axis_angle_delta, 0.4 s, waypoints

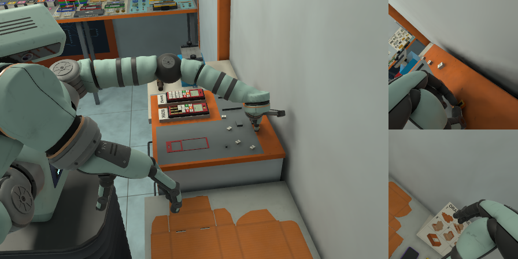R 364 -376 1307, 0 0 -100, 100 0 0, 81, tips 13 -10 103, 18 89 104, 3 90 105. L 660 287 921, 5 0 -100, -1 -100 -1, 0, tips 15 -31 91, 16 -47 93, 6 -36 62. Base. Camera 447 -695 1666, 0 80 -60, 100 -2 -4

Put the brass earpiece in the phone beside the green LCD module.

right position: 0.0 0.1 0.0; rotation: 0.70 0.70 -0.12 0.2
left position: -0.4 0.4 0.4; rotation: 0.02 0.04 -1.00 2.5; thumb: 0.0 -0.2 -0.2; index: 0.0 0.3 -0.2; middle: 0.0 0.0 -0.3
base: 0.0 -0.1 0.0
